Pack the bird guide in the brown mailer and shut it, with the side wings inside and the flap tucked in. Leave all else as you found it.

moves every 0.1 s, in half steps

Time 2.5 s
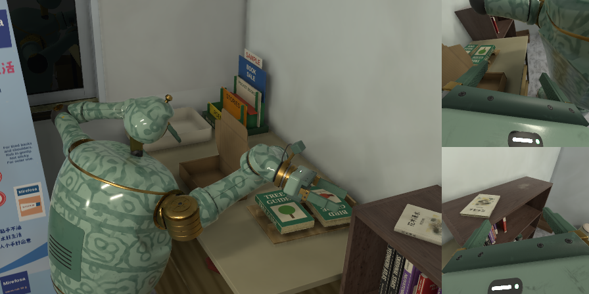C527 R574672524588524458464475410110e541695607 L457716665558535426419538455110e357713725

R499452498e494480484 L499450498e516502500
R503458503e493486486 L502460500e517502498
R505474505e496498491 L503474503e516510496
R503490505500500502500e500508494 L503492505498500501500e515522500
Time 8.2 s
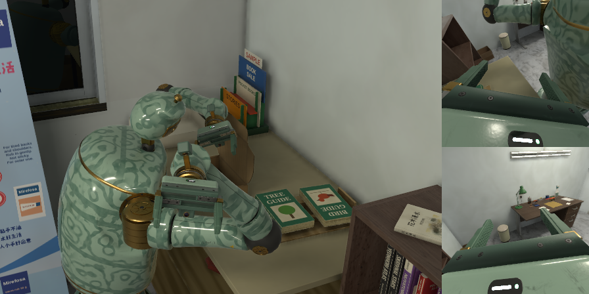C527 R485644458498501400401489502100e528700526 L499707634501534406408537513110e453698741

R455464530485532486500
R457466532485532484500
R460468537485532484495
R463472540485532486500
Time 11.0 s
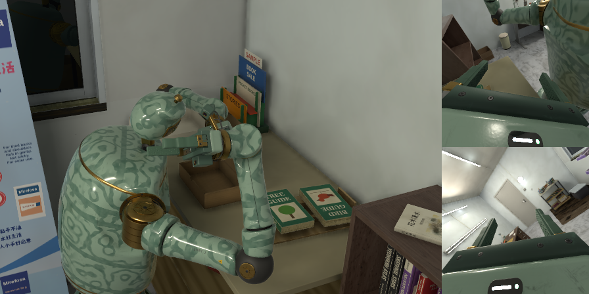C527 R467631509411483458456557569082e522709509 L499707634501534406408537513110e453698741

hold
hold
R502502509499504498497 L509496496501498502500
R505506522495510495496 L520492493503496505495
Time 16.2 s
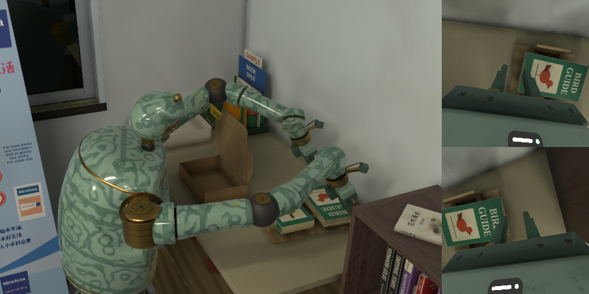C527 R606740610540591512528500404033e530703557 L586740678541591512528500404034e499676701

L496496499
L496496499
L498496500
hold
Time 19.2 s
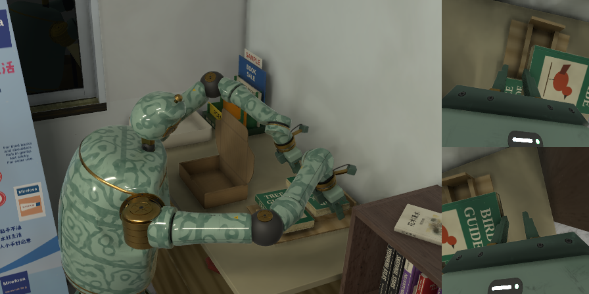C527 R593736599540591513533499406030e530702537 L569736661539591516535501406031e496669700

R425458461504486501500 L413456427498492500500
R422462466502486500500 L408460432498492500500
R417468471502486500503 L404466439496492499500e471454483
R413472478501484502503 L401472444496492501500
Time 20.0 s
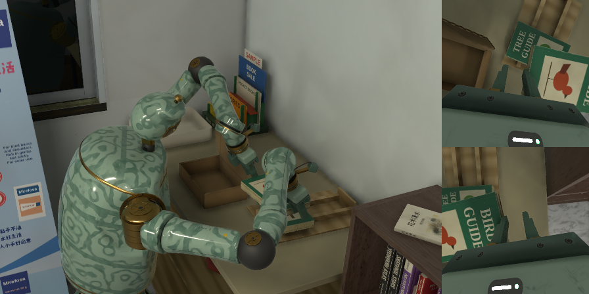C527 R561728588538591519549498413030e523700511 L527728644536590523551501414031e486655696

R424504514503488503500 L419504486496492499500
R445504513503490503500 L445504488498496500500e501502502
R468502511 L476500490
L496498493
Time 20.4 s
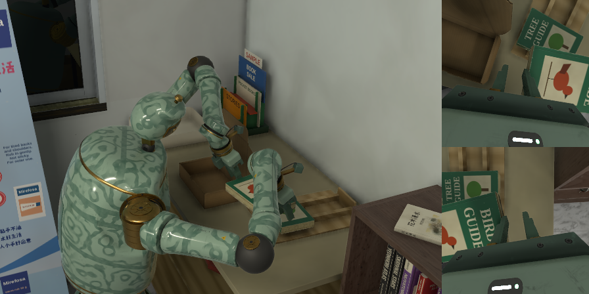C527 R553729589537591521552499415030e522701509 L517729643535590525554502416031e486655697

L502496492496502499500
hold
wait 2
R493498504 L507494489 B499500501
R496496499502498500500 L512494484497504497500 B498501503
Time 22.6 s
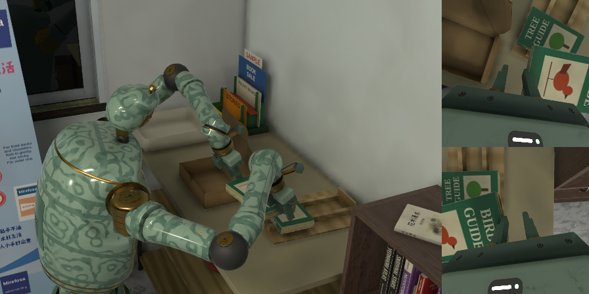C527 R554729589536591521552499415030e506703515 L517730643534591525554503416031e465660691

R518496453502506500500 L545494443495512495500 B486508522
R516496454504506501500 L543494445495512495500 B486508521
R516496459504506501500 L542494449497512497500 B487508520
R514496462502506500500 L539494450497510497500 B488507519
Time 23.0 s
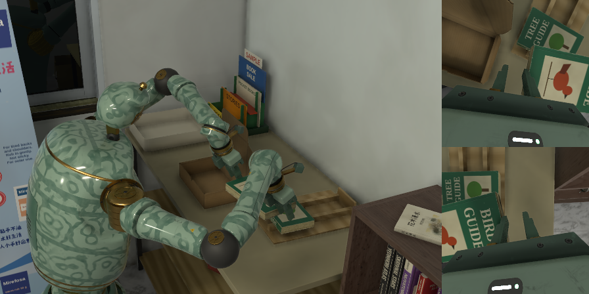C527 R554729589536591521552499415030e501704517 L517729644534591524554502416031e457664688

R513496466502504500500 L536496453497510497500 B489506517
R510496469504504501500 L533496457497510497500 B490505515
R506496475504502501500 L531496460497508497500 B491505513
R505496481502502500500 L525496465497508497500 B492504512
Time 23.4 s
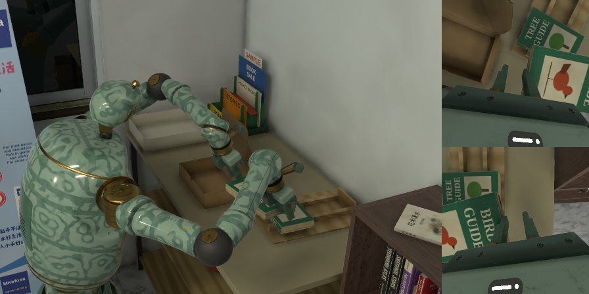C527 R553729589537591521552499415030e498704519 L517729644534591525555502416031e452667684

R503496486 L522496470497508497500 B494504510
R500496492503500503500 L516494475 B495503508
R499496498503500503500 L514494479 B497502505
R493496502
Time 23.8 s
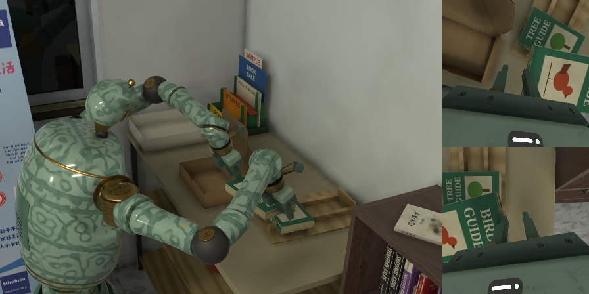C527 R553729589536591521553499415030e496704521 L517729644534591524555502417031e449668682

R492496506
hold
hold
hold
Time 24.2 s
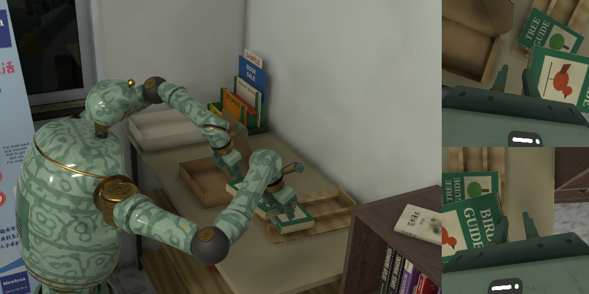C527 R554729589536591521552499415030e496704521 L517729644534591524555502417031e449668682

R467496523502500500500 L488496507497508497500
R445496540502504500500 L470496528497512495500
R427498560502506500500 L456496553497512495500
R421504575503506503500 L452500566497512497500
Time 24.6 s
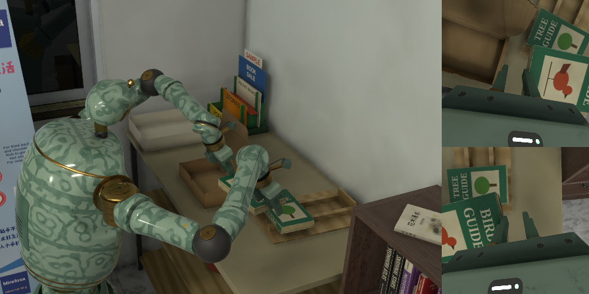C527 R544730596538590519548498412030e497704522 L510730653536591522550501414031e446666692

R425510584503504503500 L454508577498510500500
R430512590503504503500 L457510580499510498500
R434514593501504502500 L459510582499508498500
R435514595501502502500 L460512585497508497500
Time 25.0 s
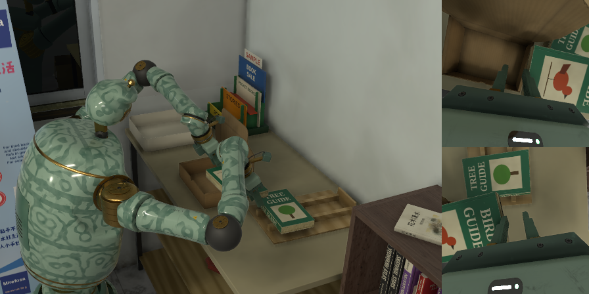C527 R532733613539591517544498410030e504704533 L501733671537591521546502411031e437664711

R439514596503502503500 L464514586497508497500
R441516597504502501500 L464514586499508498500
R443516595504502501500 L465514584
R445516597504502501500 L464514586498506500500
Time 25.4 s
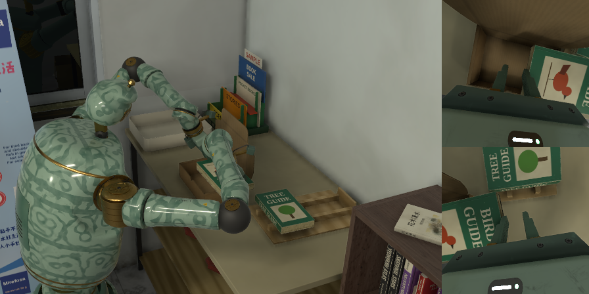C527 R522737632539591516540499408030e511704551 L493737690538591519543501410031e425667728

R447516598e514490602 L466514586498508500500
R447516598502500500500e508482601 L468514587
R450514593504500501500e500478597 L469514583499506498500
R454512585504500501500e496486590 L471512575e435522544
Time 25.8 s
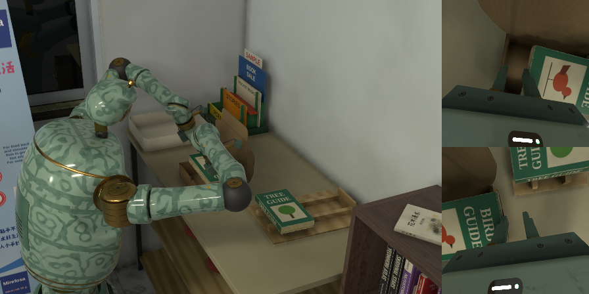C527 R513741650539591515538498408031e513700571 L486741709538591518540501408031e411672741

R465508567504500501500e493496568 L479508552499504498500e450514529
R475502543 L486502530
R486500523 L494500507
hold
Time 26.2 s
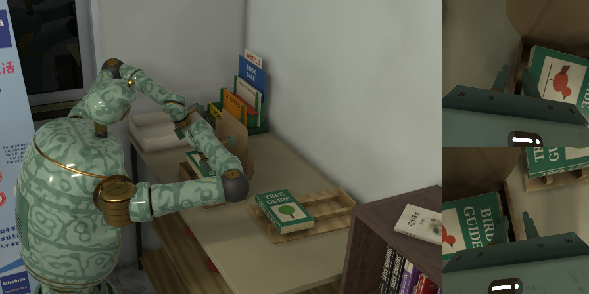C527 R509743657539591514537499407031e511699581 L483743716538591517539501408031e403675745

L502496492
hold
R494496507 L502496492
R500504510504496501500 L504504493
R505512512504494501500e500504500 L508514494498500500500
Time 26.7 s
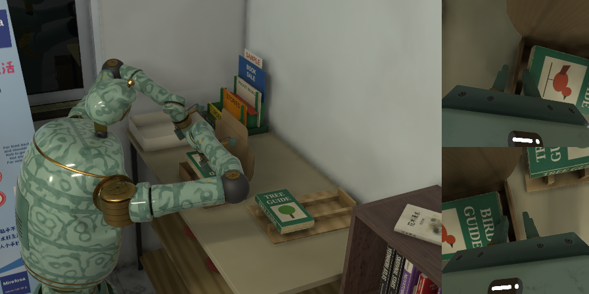C527 R510744657539591515538499407031e512700581 L483744717538591518539501408031e404675745

R511524515502492500500e500502498 L511528497498498500500
R514532518 L511536497497496497500
R509538515 L509540496
R503540511504496501500 L510540494
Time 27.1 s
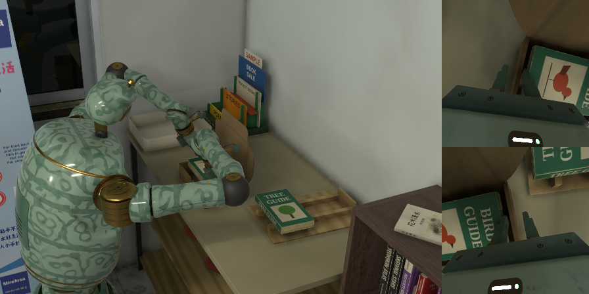C527 R513752659539591515540498408031e512702581 L485752718538591518542501409031e407678746

R500542508 L508542492
R498544510e502524500 L506544491
R496538509e501510502 L506540491
R496528507e500508500 L504530493
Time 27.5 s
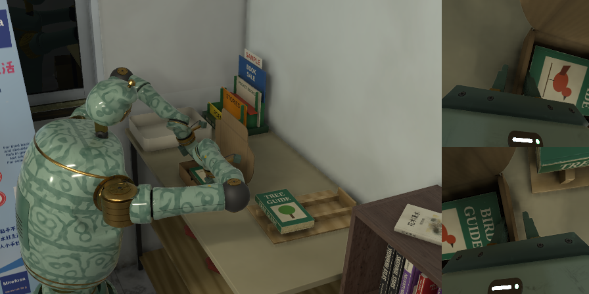C527 R514761659539591515540498408031e512707581 L486762718538591518542501409031e410684746

R496512501e500506494 L501514496
R497502497 L498500500
R497498497 L498496500
hold
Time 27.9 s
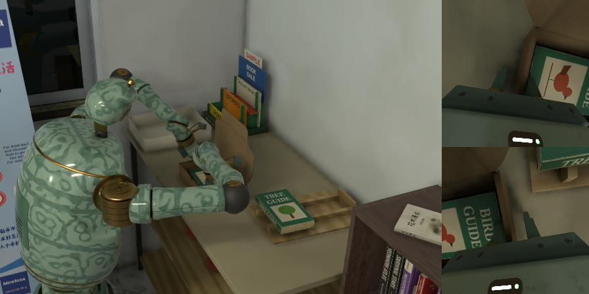C527 R514763659538591517541499409033e512708580 L486763718538591518541500409033e410685747

L500496500500500500500
hold
hold
L499494498
L499488498
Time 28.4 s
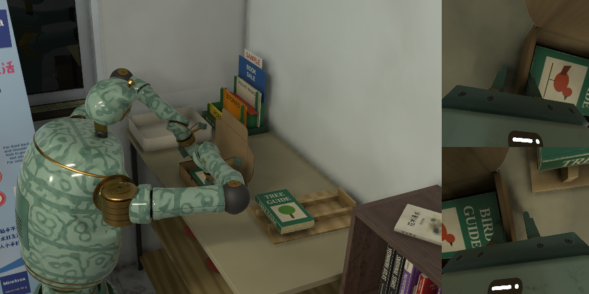C527 R514763659538591517541500409033e512708580 L486763719538591518541501409033e410685747

L497476497
L497468495
L499470489
L502476482
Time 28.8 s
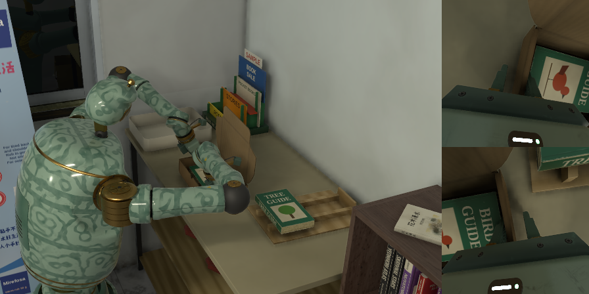C527 R514762659538591517541500409033e512708580 L485758718538591519542501409033e409682746

L507484471e516486487
L511488466
R496496509 L507494471
R492494516 L505496479
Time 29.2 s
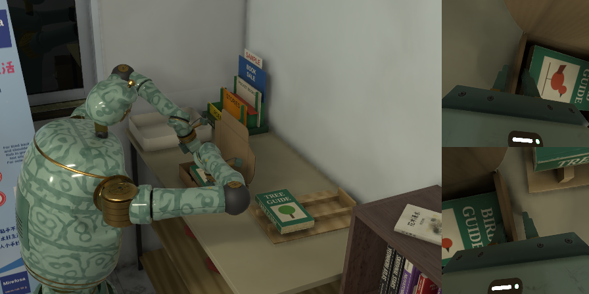C527 R515763658539591516540499408029e512708579 L487756714537591520543502410030e412680744

R489494520
R489494518504496499503 L504498484495504497503
hold
hold
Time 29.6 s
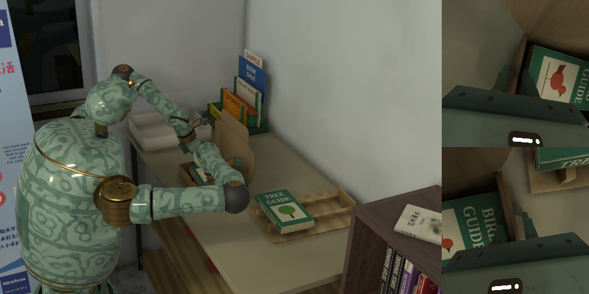C527 R515763659539591515540498408028e512708580 L487756715537591520544503410029e412680744

R490494514504496501500
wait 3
R490494514504496501503 L504500483
R490492514504496501497 L504502484495506497500
L503508486
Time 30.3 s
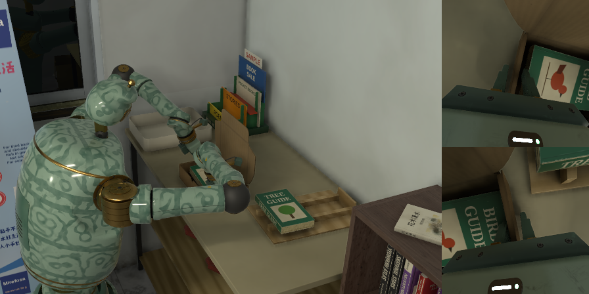C527 R515763659539591516540499408022e512708581 L487757714537591520543502410029e412680744

L500514490497506497500
R491494510 L500518492497506497500
R492494508504498499494 L500518492
L502516492
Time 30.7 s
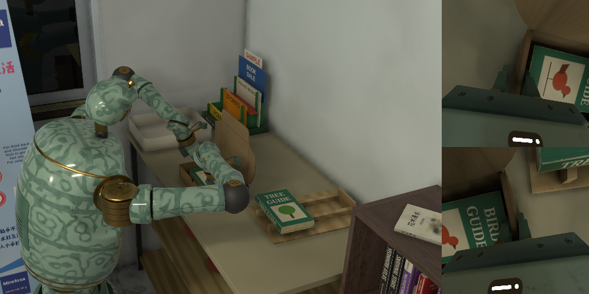C527 R515763659539591516540499408013e512708581 L486760715538591520542502409030e412682745

R494494507502498500487 L499516496497504497500
R494496507498498500500 L498510500
R495496503497498497500 L495506503
R496496501497498497500
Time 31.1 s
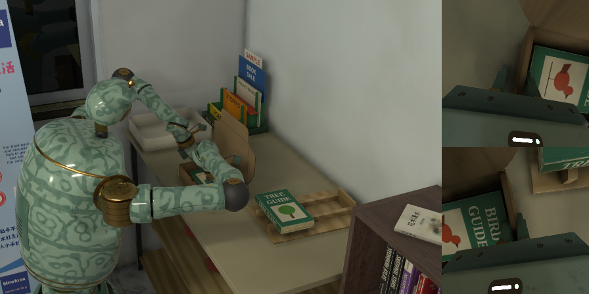C527 R515762660540590515541497409009e512707582 L486763716539590518541501409032e412684746

L498500500
hold
hold
L498496501
L495494503
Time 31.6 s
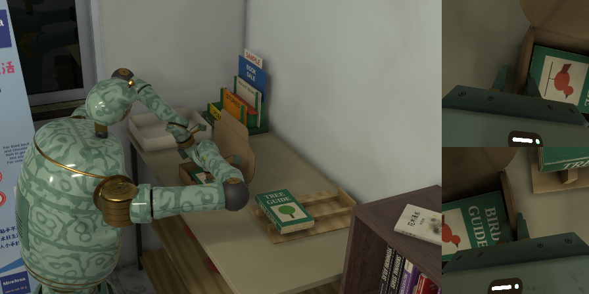C527 R515762660540591515541497409009e512707582 L486763716539590518540501408032e411684746

L496490501
L498484501
L498478500
L498474500
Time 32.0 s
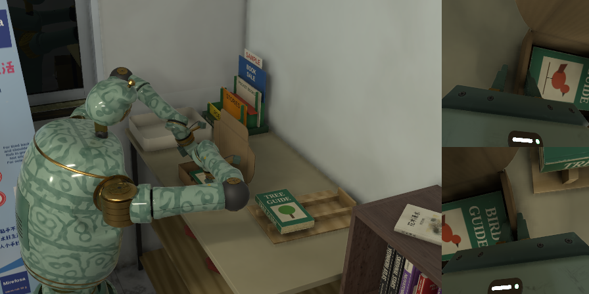C527 R514762660540591515541497409009e512707582 L485760716539590518540500408033e410683746

L498476500
L500480500
hold
hold
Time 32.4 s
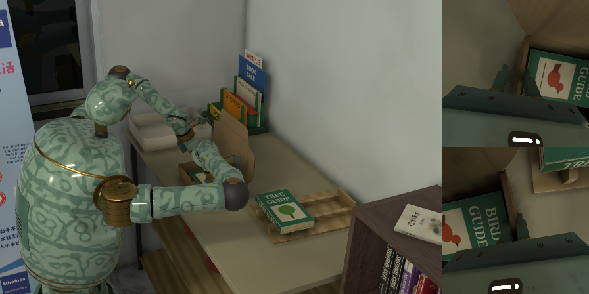C527 R514762660540591515541497409009e512707582 L486756717539590518540500408033e409681746

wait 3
L498500500
hold
hold
L503498488
R498498500498500500510 L508498477e519490488
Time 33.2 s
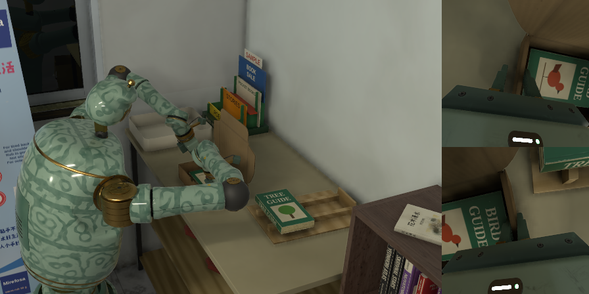C527 R514762660540591515541497409009e512707582 L486757716539590518540500409033e409682746

R498498500498500500504 L511498474
R498498500 L510498478
R500500498500500500505 L504498484
hold
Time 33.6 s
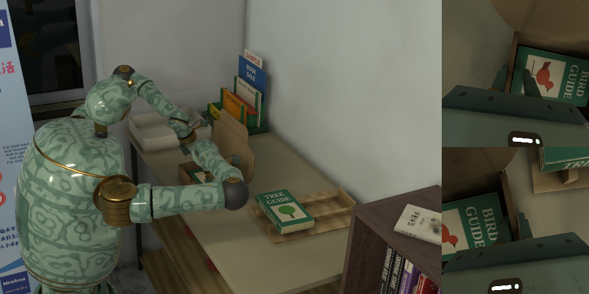C527 R514762660540591515541497409018e512707582 L488757712539590518541501409033e413680743

hold
R498498500500500500505
L500498500
hold
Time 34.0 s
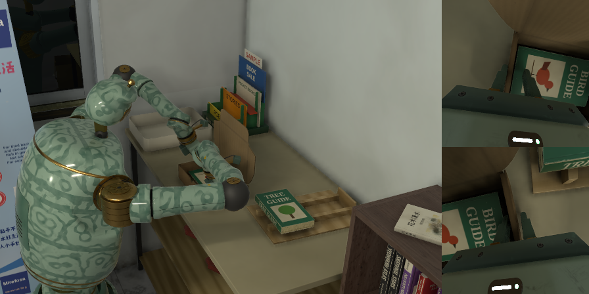C527 R514762660540591515541497409023e512707582 L488756712539590518540501409033e413680743

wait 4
R498498501
hold
R498498501
hold
hold
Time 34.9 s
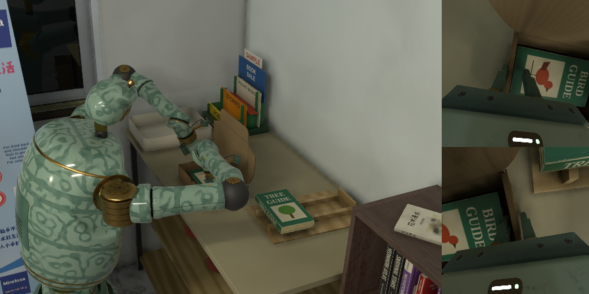C527 R514762660539591515541497409023e512707583 L488756712539590518540501409033e413680743

hold
R498498500500500498495 L498508500
L498516500
R500498500500500500500 L498516500
R500498500 L500510500
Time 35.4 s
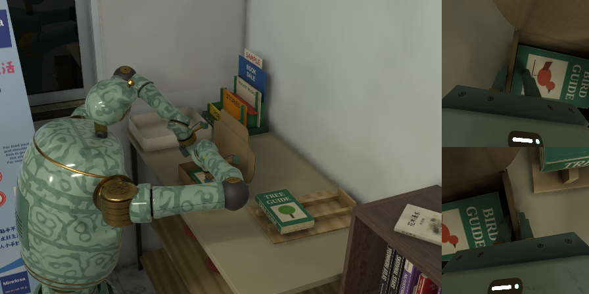C527 R514762660540590515541497409018e512706583 L488759712539590518540500408033e414681744

hold
L500506500500500500511
hold
L500506498
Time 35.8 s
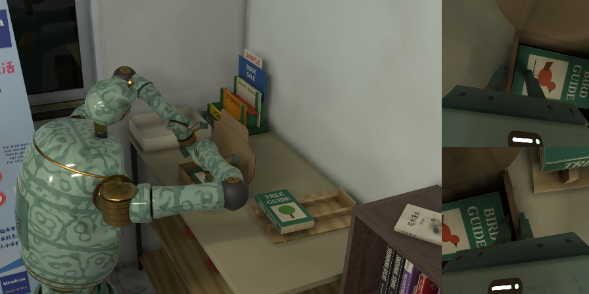C527 R514762660540591515541497409018e512706583 L488759712540590518540500408043e414682744

hold
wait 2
L498502500
L498492500
L499484498
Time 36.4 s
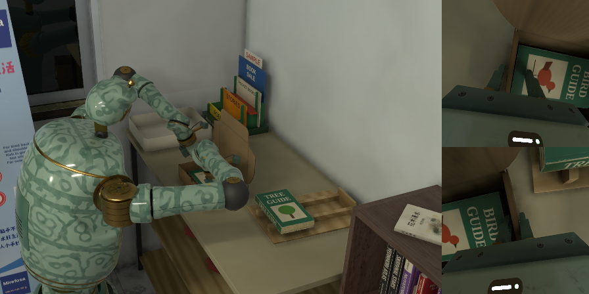C527 R514762660540591515541497409018e512707583 L488758711539590518540500408044e414681744

L499482498
L498490500500502500500
hold
L500500500
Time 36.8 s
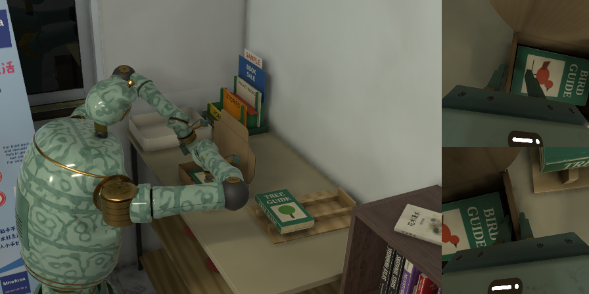C527 R514762660540591515541497409018e512706583 L488756711539590517540500408044e413681744

hold
hold
R500500498496500499500 L498508500
R500500498495500497500 L498516500
R500500498495500497500 L500516500
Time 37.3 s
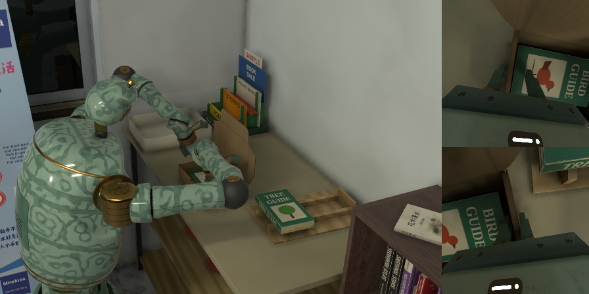C527 R514762660541590513541494409018e511706584 L488758711539590517540500408044e414682744

R499498498495500497500 L500510500
hold
R500500500 L500506500500500500510
hold
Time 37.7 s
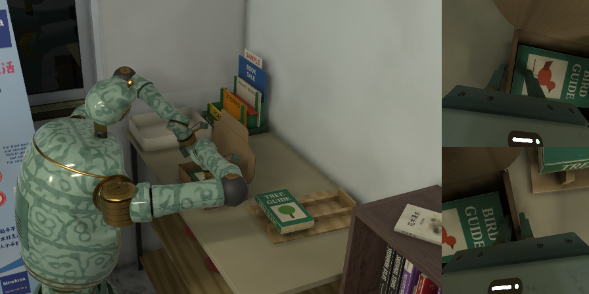C527 R514762660542590511541492409018e511705585 L488759711540590517539500408045e414682744

L500506498
hold
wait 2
L498504500
R500498498503500503500 L498498500
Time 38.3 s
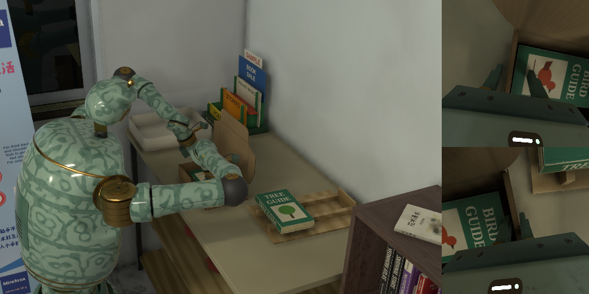C527 R514762660542590511541492409018e511705585 L488759711540590517539499408053e414682744

R500494498507500504500 L498490500
R499484498509500504500 L498476501
R497470497509500504500 L495466503e489476495
R495452497 L491460504
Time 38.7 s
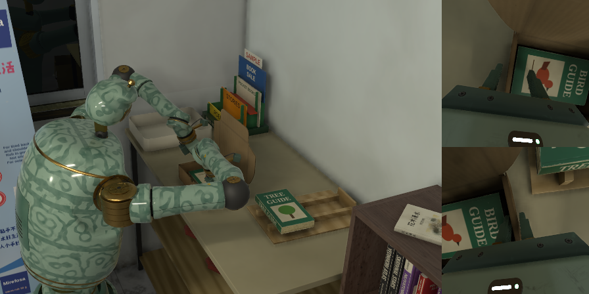C527 R514759659539591516541498409018e512705581 L488755712540590517540500408053e412680744

R494440492504500501510 L486458505500500500494
R488434483 L472454512
R482432475500498498504 L463450517500502500497
R484434473505488497500 L464454522500508498500
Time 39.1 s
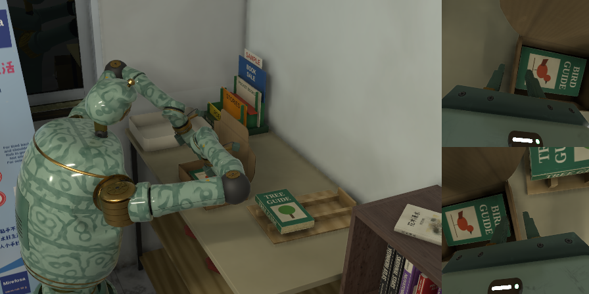C527 R512746656539590518541500409032e512697578 L483746714540590517539500408044e404676745

R489440479511480497500 L473464526500514494500
R500446485516472496500 L485474527500520492500
R502446492516468494500 L493478529500524492500e447536524
R503448495518466492500 L497480528499526489500
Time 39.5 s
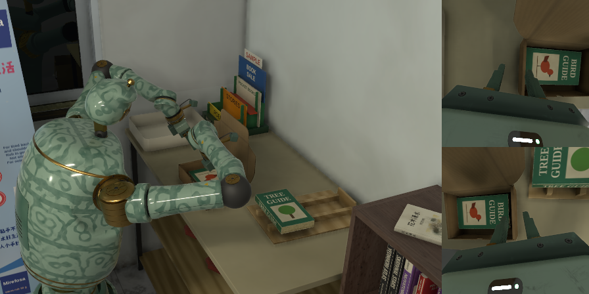C527 R511734653537587534558507419032e512695566 L479739719547588510526498403044e392679750

R505452497518466492500 L501482527499526489500
R507454498520466493500 L502480523499526489500
R508454500520466495500 L502480523499526489500
R510456502520466495500 L504480524499526489500
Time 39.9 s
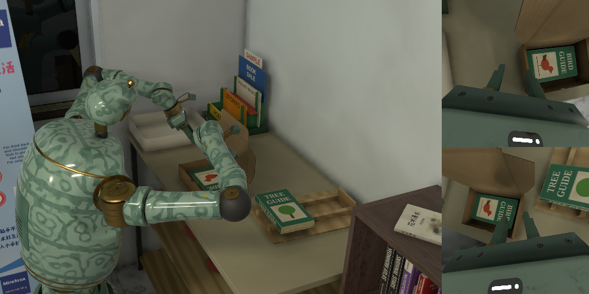C527 R512724653530579553576513437032e511699555 L479736725554584499507495400044e383685753

R509458504518466492500 L507480522499526489500
R512462503518466492500 L509480521499526489500
R513464505520466493503 L509480521499526489500
R515466508520466495500 L511482521499526489500
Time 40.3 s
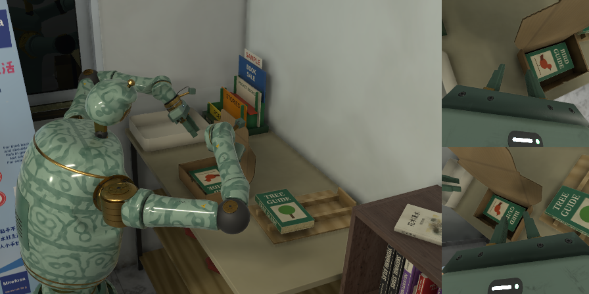C527 R515716654519569570590516460035e510703548 L481732729559580487487494401044e379689754

R516468510520466495500 L512480519499526487500
R516470510520466493500 L514480518499526487500
R518472511520466493500 L515480516499528489500
R521474514520466493500 L516480516499528489500
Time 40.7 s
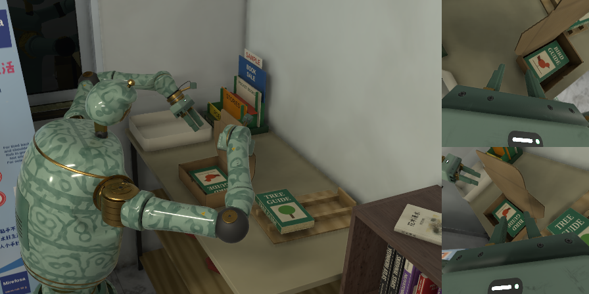C527 R519710656503558581598515485035e509708546 L484728733561575475468494405044e379691754

R521476516520466493500 L518480517499526489500
R523478516520466493500 L521480516499526489500
R522480518518466492500 L521480514499526489500
R526482519518466492500 L523480514499526487500
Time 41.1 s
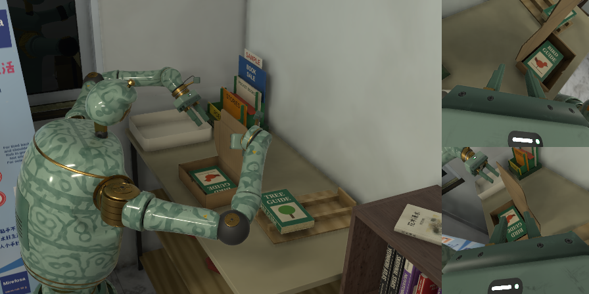C527 R524706659485547587599511512035e511712551 L489724736561570462450496413044e383692754

R528484519520466493500 L523480514499526487500e538492497
R528488519518466492500 L524480512500526490500e543492494
R526490519518470492500 L524482510500524490500
R519492515514478495500 L518488509500518492500
